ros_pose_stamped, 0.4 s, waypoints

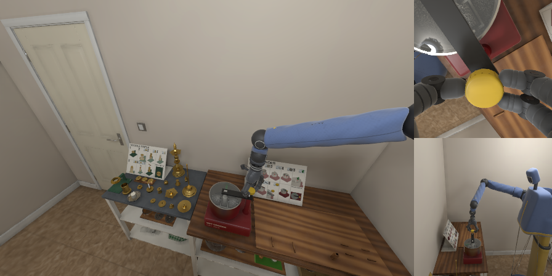R 737 -25 1091, -1 -1 -100, 87 -50 -1, 34, tips 0 -29 158, 15 27 160, -15 28 160. Base. Camera 144 26 1760, 82 30 -50, 34 -94 0
pose: {position: {x: 0.7369, y: -0.0252, z: 1.0910}, orientation: {x: -0.866, y: -0.499, z: 0.007, w: 0.001}}
gripper: {position: 0.0343}
thumb: {thumb_x: 0.0000, thumb_y: -0.0293, thumb_z: 0.1583}
index: {index_x: 0.0152, index_y: 0.0269, index_z: 0.1597}
middle: {middle_x: -0.0152, middle_y: 0.0280, middle_z: 0.1598}
base: {forward: 0.0000, left: 0.0000, turn_left: 0.000}

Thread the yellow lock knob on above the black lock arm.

pose: {position: {x: 0.7388, y: -0.0210, z: 1.0757}, orientation: {x: -0.866, y: -0.499, z: 0.003, w: 0.000}}
gripper: {position: 0.0193}
thumb: {thumb_x: 0.0000, thumb_y: -0.0214, thumb_z: 0.1552}
index: {index_x: 0.0152, index_y: 0.0203, index_z: 0.1575}
middle: {middle_x: -0.0152, middle_y: 0.0203, middle_z: 0.1570}
